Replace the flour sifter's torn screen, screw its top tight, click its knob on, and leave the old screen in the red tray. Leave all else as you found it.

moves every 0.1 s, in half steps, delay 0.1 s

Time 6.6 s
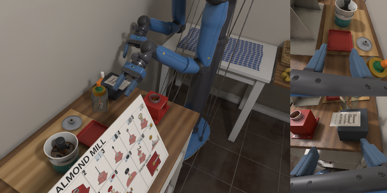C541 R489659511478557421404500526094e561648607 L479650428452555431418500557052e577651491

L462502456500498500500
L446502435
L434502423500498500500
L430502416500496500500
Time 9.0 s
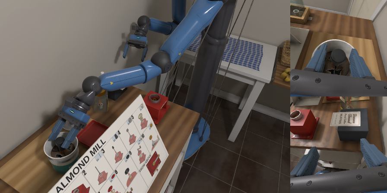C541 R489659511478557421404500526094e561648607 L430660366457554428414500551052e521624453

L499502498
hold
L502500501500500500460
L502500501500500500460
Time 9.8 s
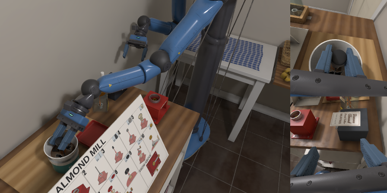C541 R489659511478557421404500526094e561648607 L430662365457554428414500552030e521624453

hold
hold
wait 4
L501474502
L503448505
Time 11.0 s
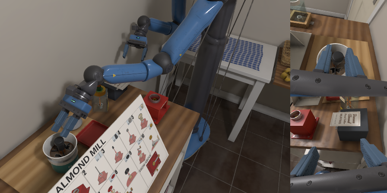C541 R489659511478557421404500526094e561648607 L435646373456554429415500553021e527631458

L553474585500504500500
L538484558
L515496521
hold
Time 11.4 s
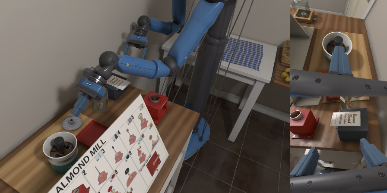C541 R489659511478557421404500526094e561648607 L443642386454554429416500555000e534638466

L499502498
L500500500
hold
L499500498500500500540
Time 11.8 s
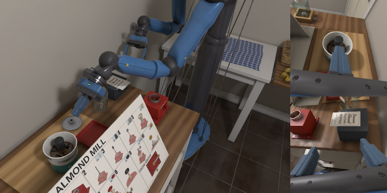C541 R489659511478557421404500526094e561648607 L443643386454554429416500554000e534638466

L488508484500498500540
L478516467500498500540
L469524456500498500540
L466528451500496500540
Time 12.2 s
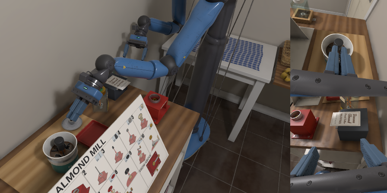C541 R489659511478557421404500526094e561648607 L438646379455554429415500553022e530635462

L470522458500496500530
L479514471
L489506487
hold
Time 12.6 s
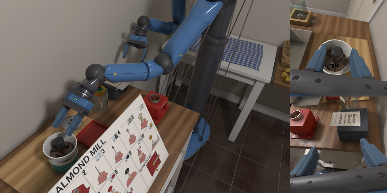C541 R489659511478557421404500526094e561648607 L433650372457554428414500552052e525630458

hold
hold
L494516490
L489532480502500501500
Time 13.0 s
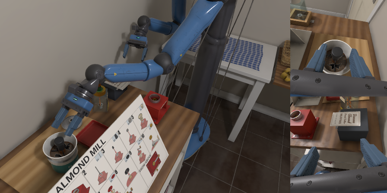C541 R489659511478557421404500526094e561648607 L433651372457554428414500552052e525629457

L488536478
L488534478
L489532480
L490528485
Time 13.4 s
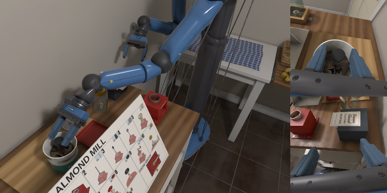C541 R489659511478557421404500526094e561648607 L430659366457555428414500552052e522625454

L494516492
hold
hold
L502500501500500500460
L500500500500500500460
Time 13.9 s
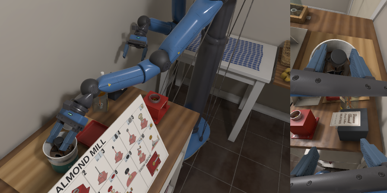C541 R489659511478557421404500526094e561648607 L429661365457554428414500552052e520624453

L500500500500500500460
L500498500500500500460
L500498500500500500469
hold
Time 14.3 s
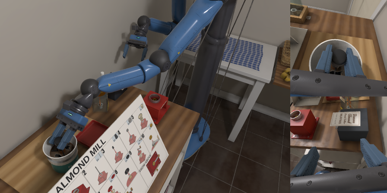C541 R489659511478557421404500526094e561648607 L429661365457555428414500552030e520624453

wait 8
L500480500
L500464500
L500458500
L501464502
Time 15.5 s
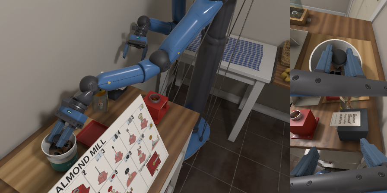C541 R489659511478558421404500526094e561648607 L429656365457555428414500552030e520624453

L501476502
hold
hold
hold
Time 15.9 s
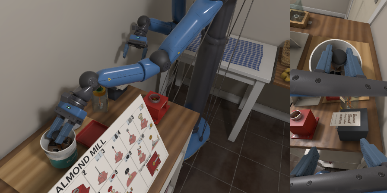C541 R489659511478557421404500526094e561648607 L429653365457555428414500552030e520624453

hold
hold
L516482523
L531466546
L544462566500502500500
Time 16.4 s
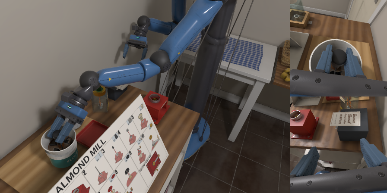C541 R489659511478558421404500526094e561648607 L431651368457555428414500552030e524628456

L554466580500506500500
L559468585498506501500
L559468587498506501500
L559470585500506500500
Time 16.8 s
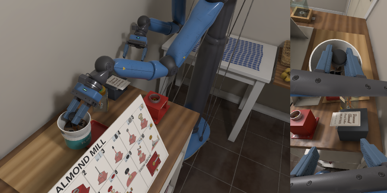C541 R489659511478557421404500526094e561648607 L443644386454554430416500555030e536640467

L559472585500506500500
L559472587500506500500
L559470587500506500500
L559470585500506500500
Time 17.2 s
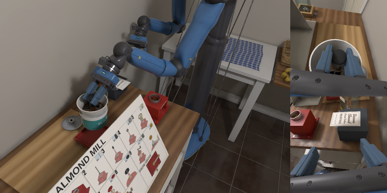C541 R489659511478558421404500526094e561648607 L456638405451555432419500559030e548646477

L559470587500506500500
L559470587499506502500
L559472587498506501500
L553476592500506500500
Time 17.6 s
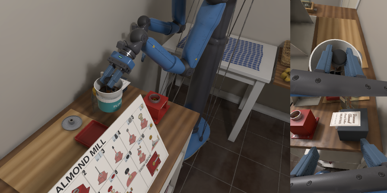C541 R489659511478557421404500526094e561648607 L469631424447554435422500563030e561650485

L544482595500506500500
L528492601500508500500
L511502607500510500500
L495514607500510500500
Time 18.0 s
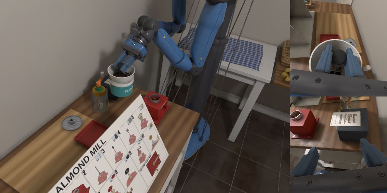C541 R489659511478557421404500526094e561648607 L478629446444554438425500567030e570651489

L482520601500510500500
L481520582500508500500
L486514558
L491508531500502500500
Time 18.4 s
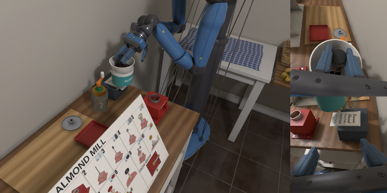C541 R489659511478557421404500526094e561648607 L475633465440554441430500571030e571651490

hold
hold
L502498501
hold
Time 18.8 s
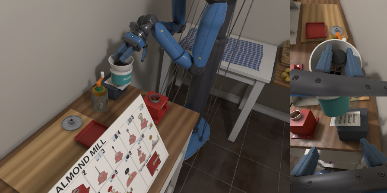C541 R489659511478557421404500526094e561648607 L474634468440554441430500571030e571651490

B497503507
B491508521
B485515536
L510496494502502501500 B479520549
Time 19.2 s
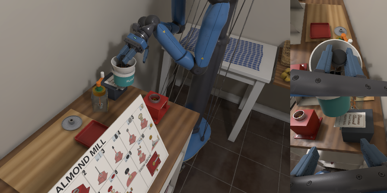C541 R495659504484557420402500520094e561648603 L482634460444554437426501567030e579651487

B474524559
B471526565
L503496503 B471527568
B472525567
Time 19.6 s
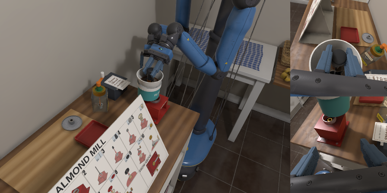C541 R521659480499558418400500501094e566648592 L518634435457555429414500552030e606651481

B474523562
B477520553
B483516542
B489511528
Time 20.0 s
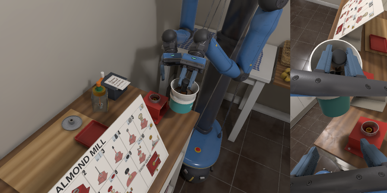C541 R546659466513558419401500484094e571648583 L550633421469555422407500537030e629651481

B495505513
hold
hold
hold
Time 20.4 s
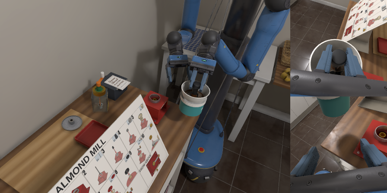C541 R549659465515557420402500482094e572648582 L554633419471555422406500535030e632651481

hold
hold
hold
hold
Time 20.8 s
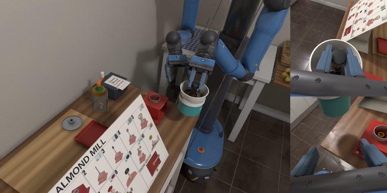C541 R549659465515558420402500482094e572648582 L554633419471555422406500535030e632651481

hold
hold
hold
hold
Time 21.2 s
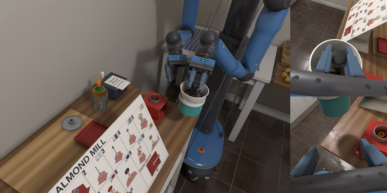C541 R549659465515557420402500482094e572648582 L554634419471555421406500535030e632651481

L480518490500506500500
L456538479500512500500
L443548474500514500500
L439556472500516500500
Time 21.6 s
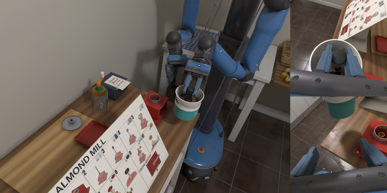C541 R549659465515557420402500482094e572648582 L546641415466555424409500541030e631651481

L449562475500514500500
L463566483500512500500
L481566493
L496562499
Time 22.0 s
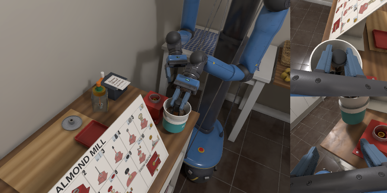C541 R549659465515558420402500482094e572648582 L537656411459555427412500548030e631651481

L502548501
L499530502500500500522
L499514502
hold
